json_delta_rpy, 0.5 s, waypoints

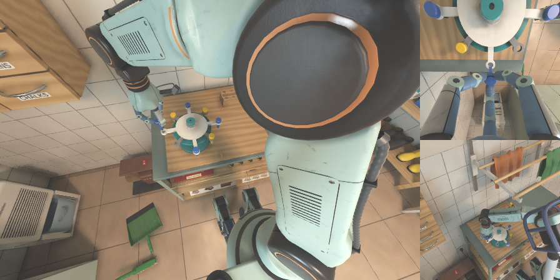R 404 299 196, 1 -1 -100, -86 51 -1, 18, tips 0 -15 146, 15 8 146, -16 9 146. Base. Camera 53 194 596, 48 -12 -87, -25 -97 0

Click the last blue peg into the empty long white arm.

{"arm": {"position": {"x": 0.1, "y": -1.1, "z": -34.5}, "rotation": {"roll": 0.4, "pitch": 0.0, "yaw": 1.5}, "grip": 0.02, "thumb": {"thumb_x": 0.0, "thumb_y": 17.3, "thumb_z": -8.6}, "index": {"index_x": -21.5, "index_y": -11.7, "index_z": -12.8}, "middle": {"middle_x": 22.0, "middle_y": -14.0, "middle_z": -14.0}}, "base": {"forward": -0.2, "left": 0.3, "turn_left": 0.0}}
